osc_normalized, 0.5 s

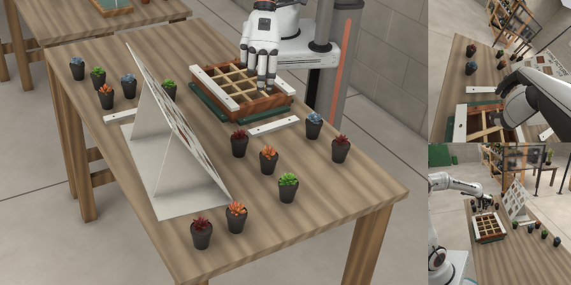R 236 540 119, 2 0 -100, 25 97 0, 52, tips 22 29 177, 33 103 178, 9 103 178, -14 57 94, -31 56 84. Base. Camera 580 1884 914, -11 -79 -60, -99 13 1

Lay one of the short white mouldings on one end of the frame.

[-0.010, 0.188, -0.021, 0.004, 0.005, 0.357, 0.24, 0.000, 0.000, 0.000, 0.000, 0.000, 0.000, 0.000, 0.000, 0.000, 0.000, 0.000, 0.000, 0.000, 0.000, 0.000, 0.000, 0.000, 0.000]
